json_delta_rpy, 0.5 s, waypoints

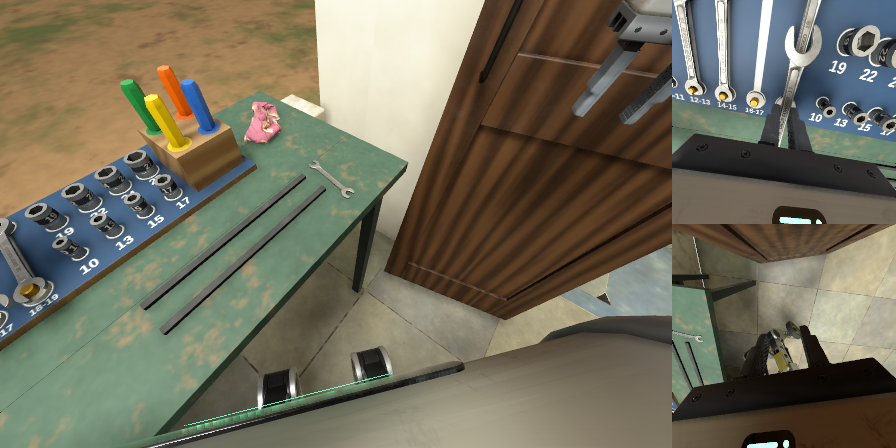R 330 -409 215, 0 0 -100, -51 -86 0, 43. L 344 419 90, 0 -1 -100, 64 -77 1, 12. Base. Head -12 55. Camera 110 -15 388, 56 -12 -82, -21 -98 0

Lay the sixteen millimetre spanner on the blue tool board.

{"right": {"position": {"x": 0.1, "y": 0.0, "z": 0.0}}, "left": {"position": {"x": 17.3, "y": 76.3, "z": -29.1}, "rotation": {"roll": 0.3, "pitch": 0.2, "yaw": 0.0}, "grip": 0.00}, "base": {"forward": 0.1, "left": 0.1, "turn_left": 0.0}}
